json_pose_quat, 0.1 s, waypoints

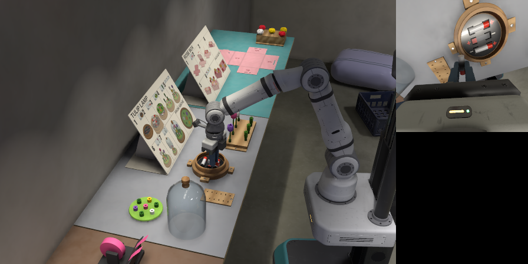R 559 13 93, 1 0 -100, -50 -87 -1, 13. Camera 546 1463 1209, 4 -83 -56, -100 -4 -1
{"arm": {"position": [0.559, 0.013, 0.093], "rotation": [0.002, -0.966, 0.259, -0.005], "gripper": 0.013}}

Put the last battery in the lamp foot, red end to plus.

{"arm": {"position": [0.561, -0.005, 0.090], "rotation": [0.002, -0.913, 0.409, -0.005], "gripper": 0.000}}
